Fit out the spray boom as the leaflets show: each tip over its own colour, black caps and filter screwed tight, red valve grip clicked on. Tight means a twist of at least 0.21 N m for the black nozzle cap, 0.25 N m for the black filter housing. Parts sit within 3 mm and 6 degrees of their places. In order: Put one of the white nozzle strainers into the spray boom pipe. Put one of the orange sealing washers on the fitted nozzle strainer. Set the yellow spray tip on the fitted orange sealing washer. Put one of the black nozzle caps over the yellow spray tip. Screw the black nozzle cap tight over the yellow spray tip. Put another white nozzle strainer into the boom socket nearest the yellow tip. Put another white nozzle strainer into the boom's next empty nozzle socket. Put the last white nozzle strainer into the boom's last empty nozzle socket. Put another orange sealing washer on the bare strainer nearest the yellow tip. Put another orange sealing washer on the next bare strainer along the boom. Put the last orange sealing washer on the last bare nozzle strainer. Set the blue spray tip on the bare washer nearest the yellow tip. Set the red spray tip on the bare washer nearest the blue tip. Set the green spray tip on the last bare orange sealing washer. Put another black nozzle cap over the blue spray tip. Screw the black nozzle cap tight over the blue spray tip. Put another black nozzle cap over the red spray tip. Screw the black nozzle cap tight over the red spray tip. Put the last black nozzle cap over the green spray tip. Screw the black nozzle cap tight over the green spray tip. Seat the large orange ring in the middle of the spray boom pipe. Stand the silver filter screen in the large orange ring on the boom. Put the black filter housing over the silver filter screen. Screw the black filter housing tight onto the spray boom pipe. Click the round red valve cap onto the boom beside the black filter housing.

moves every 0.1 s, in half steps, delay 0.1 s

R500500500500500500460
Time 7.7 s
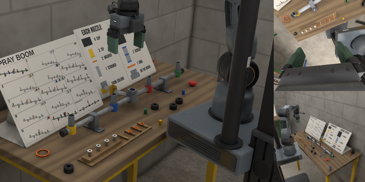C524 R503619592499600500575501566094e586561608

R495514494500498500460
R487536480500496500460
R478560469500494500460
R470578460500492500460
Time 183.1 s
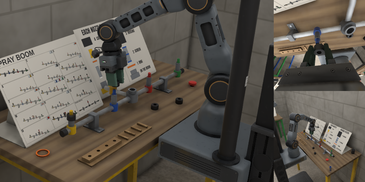C524 R495669636515598489558500581029e561582622

hold
R500500500
hold
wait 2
R502510499
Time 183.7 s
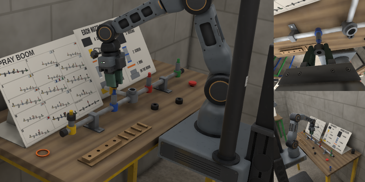C524 R494669636514598489559500581029e560582622

R500518497
R500524497
R500526497
R500526500
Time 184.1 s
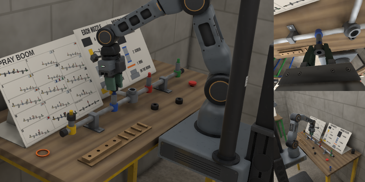C524 R494673636514598489559500581029e559583622

R500524500
R500516500
hold
hold
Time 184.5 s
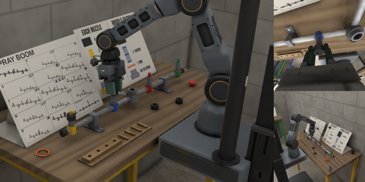C524 R494677636514598489559500581029e557584623

R501506502500478500500
R501506502500454500500
R501506502500444500500
R501506502500448500500
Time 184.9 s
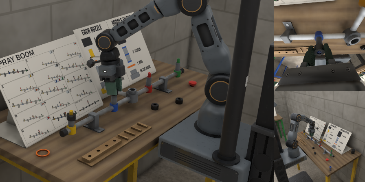C524 R495677636516598493540500592029e556584622

R500504500500466500500
hold
hold
hold
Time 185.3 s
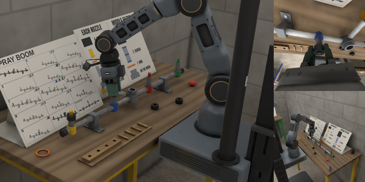C524 R495677636517598497521500598029e556584622

hold
R500506500
R500512500
R500512500
hold
R499502498
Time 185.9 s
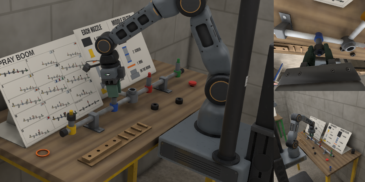C524 R495679636517598496521500598029e555584622

hold
R499502498500500500515
hold
hold
hold
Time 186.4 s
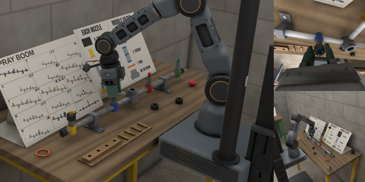C524 R495679636517598496521500598038e555584622

hold
hold
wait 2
R500502500501506507500
R498502501502512511500
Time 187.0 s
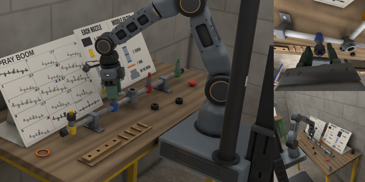C524 R494679636517599497521500598044e555585622

R498502501505518515500
R498502501507520518500
R498502501507518518500
R498500501503514513500
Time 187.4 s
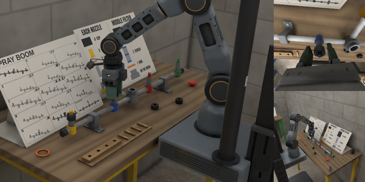C524 R494680636505600499534499594044e559583621

R498502501501508507500
R500500500
hold
hold
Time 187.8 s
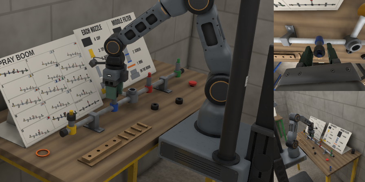C524 R494680636500600500539500592044e561582621

hold
R500500500500500500460
R500500500500500500460
R500500500500500500460
R500500500500500500460
hold
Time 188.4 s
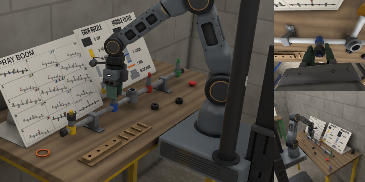C524 R494680636500600500539500592030e561582621

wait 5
R500502500
R500504500500508500500
R500504500500542500500
R500506500500582500500
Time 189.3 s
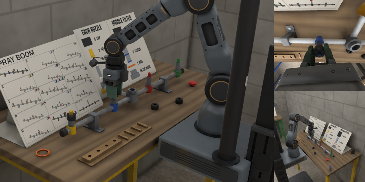C524 R494680636500600500541500591029e561582621

R500506500502600499500
R500506500502602499500
R500506500502604499500
R500506500502606499500
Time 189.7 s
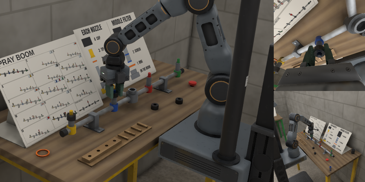C524 R494680636500600499588500547029e561582621

R500506500502606499500
R500506500502604499500
R500506500502604499500
R500506500502604499500
